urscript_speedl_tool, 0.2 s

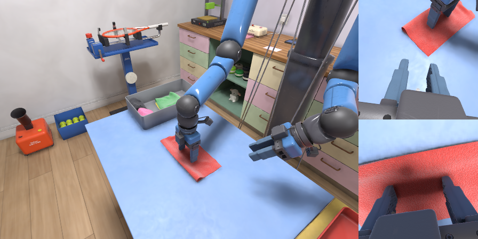R 15 589 537, 0 100 0, -56 0 83, 70. L 219 459 416, -71 67 21, 28 0 96, 30. Base. Camera 607, -2 62 79, 100 3 0

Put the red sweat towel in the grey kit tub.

speedl(in_tool([0.000, 0.000, 0.011, 0.00, 0.00, 0.00]), a=5) # right
rq_move(65) # right
speedl(in_tool([0.000, 0.000, 0.000, 0.00, 0.00, 0.00]), a=5) # left
rq_move(174) # left
set_base([0.000, 0.000, 0.00])
